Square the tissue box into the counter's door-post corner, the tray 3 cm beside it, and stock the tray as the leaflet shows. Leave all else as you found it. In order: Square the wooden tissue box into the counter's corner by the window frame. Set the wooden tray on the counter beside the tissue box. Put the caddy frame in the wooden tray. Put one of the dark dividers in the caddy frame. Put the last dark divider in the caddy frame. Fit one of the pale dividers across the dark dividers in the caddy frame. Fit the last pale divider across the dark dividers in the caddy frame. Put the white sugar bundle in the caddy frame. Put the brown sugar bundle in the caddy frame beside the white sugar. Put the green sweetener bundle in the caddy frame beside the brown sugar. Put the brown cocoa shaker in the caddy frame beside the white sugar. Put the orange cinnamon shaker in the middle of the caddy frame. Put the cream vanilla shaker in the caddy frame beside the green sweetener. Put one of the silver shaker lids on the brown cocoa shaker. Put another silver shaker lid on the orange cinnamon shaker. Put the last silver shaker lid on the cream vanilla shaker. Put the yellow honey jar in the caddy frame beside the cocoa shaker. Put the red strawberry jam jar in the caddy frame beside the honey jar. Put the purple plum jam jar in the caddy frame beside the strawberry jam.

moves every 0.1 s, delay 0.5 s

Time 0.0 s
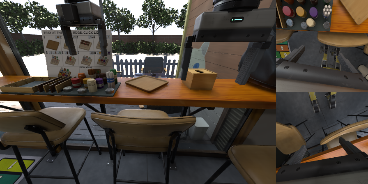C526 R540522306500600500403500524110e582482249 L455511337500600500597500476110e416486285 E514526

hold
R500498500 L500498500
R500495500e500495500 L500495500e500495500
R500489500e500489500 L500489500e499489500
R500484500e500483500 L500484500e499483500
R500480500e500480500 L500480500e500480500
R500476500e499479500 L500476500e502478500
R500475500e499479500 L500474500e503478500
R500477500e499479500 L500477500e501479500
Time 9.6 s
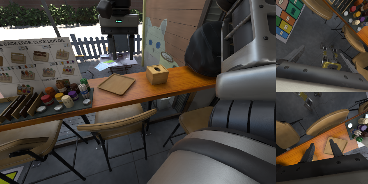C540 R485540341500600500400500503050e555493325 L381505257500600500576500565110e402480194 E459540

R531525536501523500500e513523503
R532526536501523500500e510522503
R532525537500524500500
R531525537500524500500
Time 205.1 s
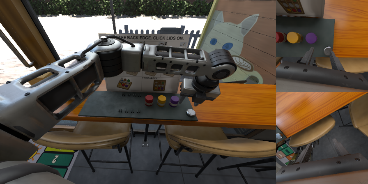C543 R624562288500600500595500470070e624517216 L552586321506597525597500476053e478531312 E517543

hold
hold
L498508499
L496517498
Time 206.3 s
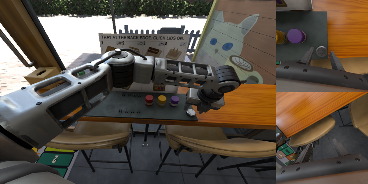C543 R624562288500600500595500470070e624517216 L560597318507597525595501470053e484537309 E517543

L500500500500500500490
L500500500500500500490
L500500500500500500490
L500498500
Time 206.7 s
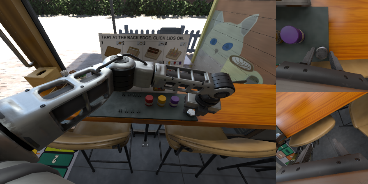C543 R624562288500600500595500470070e624517216 L560601318507597525595500470047e484540309 E517543

L500489500
L499479501e498486502
L493469502500499500500e491479506
L484463504500497500500
L465473508499493500500
L448486512499490500500
L438494514500488500500
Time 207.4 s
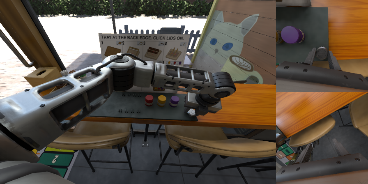C543 R624562288500600500595500470070e624517216 L560601318507597525595500470039e484539309 E517543

L437496514500487500500e444496515
L438497514499487501500e444496510
L438497514499488501500e445495505
L437497514500488501500
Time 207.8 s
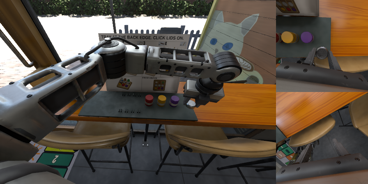C543 R624562288499600500595501470070e623517217 L552586320507597525597500475039e476531313 E517543

L437497514500487501500
L437497514500487501500
L437497514499488500500
L437497514499488500500e447499482
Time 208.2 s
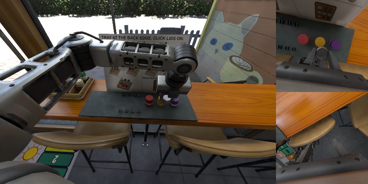C543 R624562288499600500595501470070e624517216 L526585326503597526600499493039e452530320 E517543

L438497514500488501500e448498478
L438496513500488501500e453500475
L438496513500488501500e456501472
L439497515500488501500e459500470
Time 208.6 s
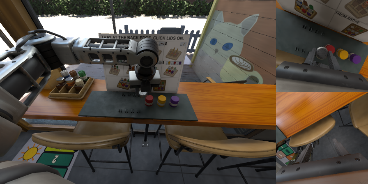C543 R624562288499600500595501470070e624517216 L499583332497596526599500511039e428530318 E517543

L439497516500487500500
L440497519500487500500
L441498522500488501500
L443499527500488501500
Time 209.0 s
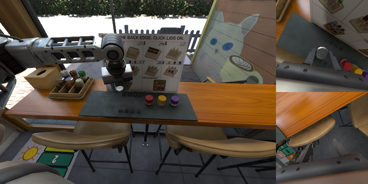C543 R624562288499600500595501470070e624517216 L472581338493597525596500528039e405530309 E517543

L446500530500488501500
L451501531500488500500
L456501530501489500500
L468501524501492501500
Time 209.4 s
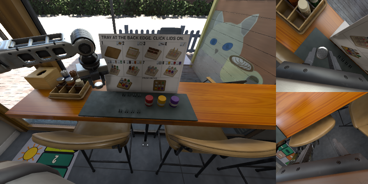C543 R624562288499600500595501470070e624517216 L445580345489597523589499546039e389530296 E517543

L479500517501495501500e504497504
L489500511
L495500506500499500500
L499500502500499500500
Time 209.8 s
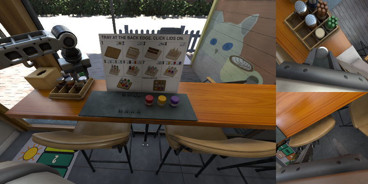C543 R624562288500600500595500470070e624517216 L424580356485597520581500559039e385532291 E517543

hold
L500500500
hold
hold
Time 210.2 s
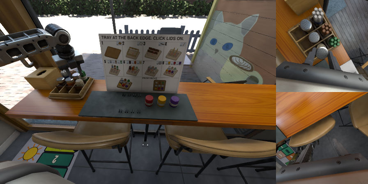C543 R624562288500600500595500470070e624517216 L411580365483597519574500567039e386531292 E517543

hold
L500507500
L500514499
L499515499
L500512500
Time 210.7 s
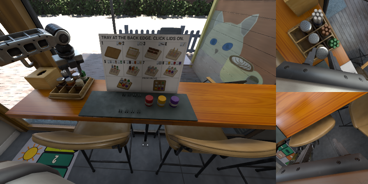C543 R624562288500600500595500470070e624517216 L411580366482597519573500568039e386531292 E517543

L500511500
L500510500
L500509500
L500508500
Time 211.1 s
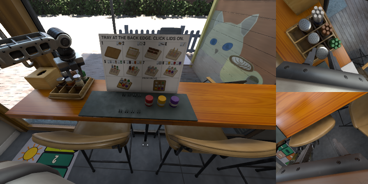C543 R624562288500600500595500470070e624517216 L411584366482597519573500568039e386532292 E517543

L500508500
L500509500
L500509500
L500508500
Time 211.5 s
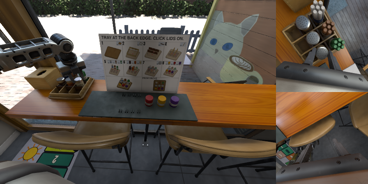C543 R624562288500600500595500470070e624517216 L410589366482597519573500568039e386533292 E517543

L500505500
L500501500
L500497500
L500494500
L500493500
L500496500
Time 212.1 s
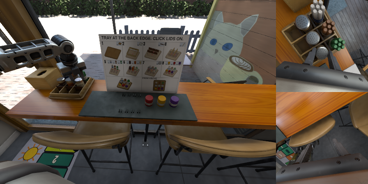C543 R624562288499600500595501470070e623517217 L410589366482596520573500568039e386533292 E517543

L500498500
hold
hold
hold
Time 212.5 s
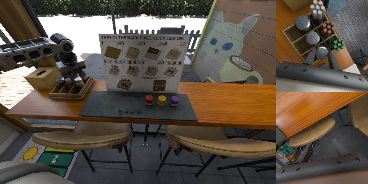C543 R624562288500600500595500470070e624517216 L411588366482597519573500568039e386533292 E517543

hold
L500503500
L500506500
L500506500
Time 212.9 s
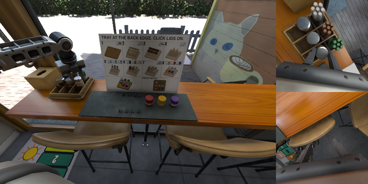C543 R624562288500600500595500470070e624517216 L410587366482597519573500568039e386533292 E517543

L500503500500500500511
L500501500
hold
hold
L500499500
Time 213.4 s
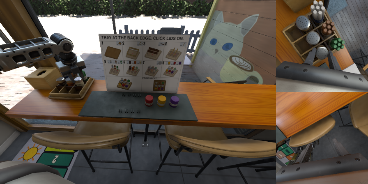C543 R624562288500600500595500470070e624517216 L410588366482597519573500568039e386533292 E517543

L500490500
L502481499
L512478490
L524482481499500499500
L536492471498500498500e500496498
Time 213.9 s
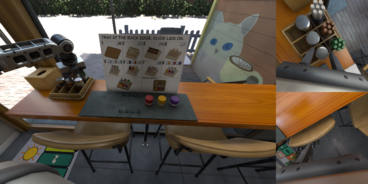C543 R624562288500600500595500470070e624517216 L410589366482597519573500568050e386533292 E517543

L545503465497500497500e502496502
L552507466496500497500
L556507471496500497500
L559507477496500497500
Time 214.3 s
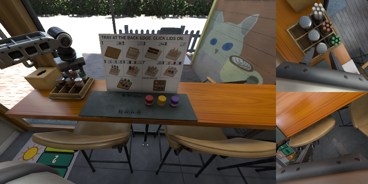C543 R624562288500600500595500470070e624517216 L413582364482597519573500568050e386532291 E517543

L561506483497500497500
L562504488497500497500e535499531
L563503491497500497500e541496531
L563503492497500497500
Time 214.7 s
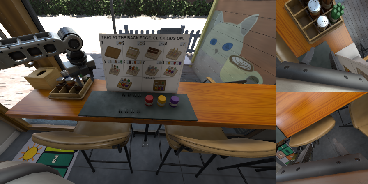C543 R624562288500600500595500470070e624517217 L434582349486598515573500568050e386531293 E517543

L563503492497501497500
L562503492497501497500
L562503492497500497500
L562503492497500497500
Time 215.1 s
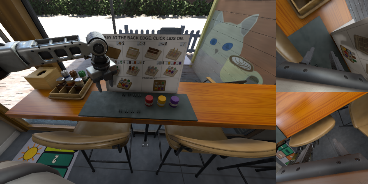C543 R624562288500600500595500470070e624518216 L460584342490599510573500568050e398531304 E517543

L562503492498500497500e554500510
L561503492498500497500
L557502493498500497500
L546503495498500497500
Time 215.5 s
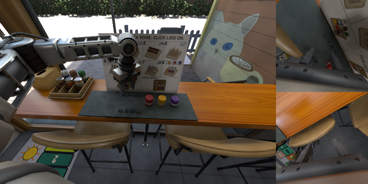C543 R624561288500600500595500470070e624517216 L487585339494600506574501568050e419531316 E517543

L533502497
L520501498500500498500
L511500499
L504500500
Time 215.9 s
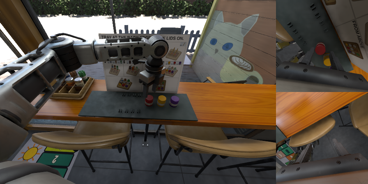C543 R624562288500600500595500470070e624517216 L514586335497600502573501568050e442532320 E517543

hold
hold
hold
hold
